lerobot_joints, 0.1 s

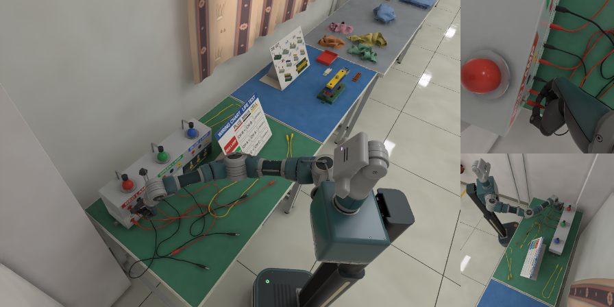R joints 68 19 -65 49 -128 69 -8, 783 -129 127, 75 35 -56, -36 -49 -79, 1, tips 18 34 106, 19 56 108, 6 45 62, -10 43 56, -22 42 51. Torso joints 748. Base. Camera 403 467 1249, 0 -65 -76, -100 -5 5
{"j1.pos": 68.2, "j2.pos": 18.6, "j3.pos": -65.4, "j4.pos": 48.8, "j5.pos": -128.0, "j6.pos": 69.0, "j7.pos": -8.4, "grip.pos": 1, "thumb_x.pos": 18.0, "thumb_y.pos": 34.5, "thumb_z.pos": 106.4, "index_x.pos": 18.5, "index_y.pos": 56.0, "index_z.pos": 108.1, "middle_x.pos": 6.4, "middle_y.pos": 44.8, "middle_z.pos": 62.3, "ring_x.pos": -10.2, "ring_y.pos": 43.0, "ring_z.pos": 56.2, "little_x.pos": -21.9, "little_y.pos": 41.6, "little_z.pos": 50.6, "t1.pos": 748.3, "forward.pos": 0.0, "left.pos": 0.0, "turn_left.pos": 0.0}

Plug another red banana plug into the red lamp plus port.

{"j1.pos": 68.5, "j2.pos": 18.2, "j3.pos": -65.2, "j4.pos": 47.1, "j5.pos": -127.6, "j6.pos": 68.6, "j7.pos": -9.6, "grip.pos": 0, "thumb_x.pos": 21.0, "thumb_y.pos": 47.5, "thumb_z.pos": 99.4, "index_x.pos": 21.5, "index_y.pos": 44.0, "index_z.pos": 100.1, "middle_x.pos": 6.4, "middle_y.pos": 44.8, "middle_z.pos": 63.3, "ring_x.pos": -10.5, "ring_y.pos": 42.4, "ring_z.pos": 56.0, "little_x.pos": -21.9, "little_y.pos": 41.6, "little_z.pos": 51.6, "t1.pos": 748.3, "forward.pos": 0.1, "left.pos": 0.1, "turn_left.pos": 0.0}
